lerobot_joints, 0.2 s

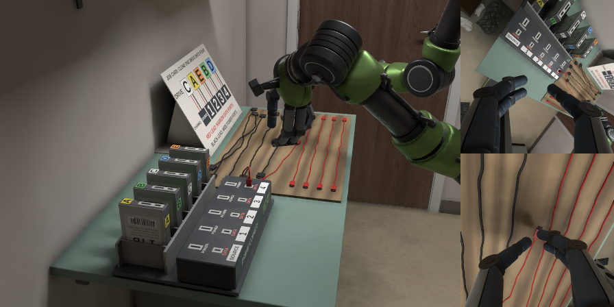R joints 31 8 86 29 -68 125, 513 -432 65, -3 -5 -100, -95 -32 4, 12, tips 0 -17 146, 12 8 146, -12 16 147. L joints 22 -1 133 59 -98 130, 466 223 324, 27 -27 -92, 52 -77 38, 32, tips 0 25 146, 12 -24 146, -12 -24 147. Torso joints 785. Base. Camera 315 1092 690, 24 -87 -43, -96 -26 -2
{"right_j1.pos": 30.9, "right_j2.pos": 7.6, "right_j3.pos": 85.5, "right_j4.pos": 28.7, "right_j5.pos": -67.8, "right_j6.pos": 124.6, "right_grip.pos": 10, "right_thumb_x.pos": 0.0, "right_thumb_y.pos": -17.2, "right_thumb_z.pos": 145.6, "right_index_x.pos": 11.5, "right_index_y.pos": 8.1, "right_index_z.pos": 146.3, "right_middle_x.pos": -11.5, "right_middle_y.pos": 16.3, "right_middle_z.pos": 146.7, "left_j1.pos": 22.2, "left_j2.pos": -1.1, "left_j3.pos": 133.4, "left_j4.pos": 59.3, "left_j5.pos": -97.8, "left_j6.pos": 129.7, "left_grip.pos": 25, "left_thumb_x.pos": 0.0, "left_thumb_y.pos": 25.0, "left_thumb_z.pos": 145.7, "left_index_x.pos": 11.5, "left_index_y.pos": -23.9, "left_index_z.pos": 146.4, "left_middle_x.pos": -11.5, "left_middle_y.pos": -24.0, "left_middle_z.pos": 146.7, "t1.pos": 785.2, "forward.pos": 0.0, "left.pos": 0.0, "turn_left.pos": 0.0}

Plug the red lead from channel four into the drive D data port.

{"right_j1.pos": 30.7, "right_j2.pos": 7.6, "right_j3.pos": 82.4, "right_j4.pos": 28.7, "right_j5.pos": -64.3, "right_j6.pos": 124.6, "right_grip.pos": 10, "right_thumb_x.pos": 0.0, "right_thumb_y.pos": -17.1, "right_thumb_z.pos": 145.6, "right_index_x.pos": 11.5, "right_index_y.pos": 8.2, "right_index_z.pos": 146.3, "right_middle_x.pos": -11.5, "right_middle_y.pos": 16.2, "right_middle_z.pos": 146.8, "left_j1.pos": 22.2, "left_j2.pos": -1.1, "left_j3.pos": 133.4, "left_j4.pos": 59.3, "left_j5.pos": -97.8, "left_j6.pos": 129.7, "left_grip.pos": 25, "left_thumb_x.pos": 0.0, "left_thumb_y.pos": 25.0, "left_thumb_z.pos": 145.9, "left_index_x.pos": 11.5, "left_index_y.pos": -23.9, "left_index_z.pos": 146.8, "left_middle_x.pos": -11.5, "left_middle_y.pos": -24.4, "left_middle_z.pos": 146.8, "t1.pos": 785.2, "forward.pos": 0.0, "left.pos": 0.0, "turn_left.pos": 0.0}
